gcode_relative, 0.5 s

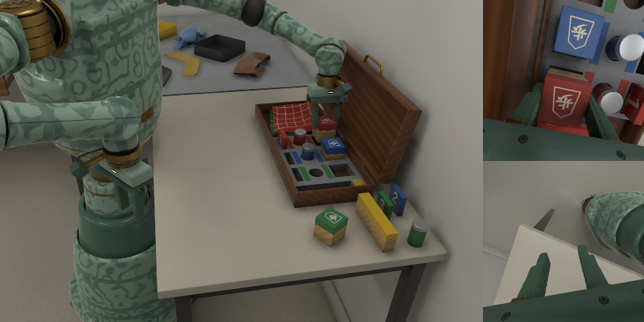R 291 -305 945, -1 0 -100, -94 34 1, 40. L 566 303 887, 7 -12 -99, -85 -53 0, 54. Base. Camera 744 -876 1537, -29 77 -56, 93 36 1

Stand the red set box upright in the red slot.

T2 G91 G1 X0.0 Y-0.9 Z-5.2 A0.0 B0.0 C0.0 S43.4
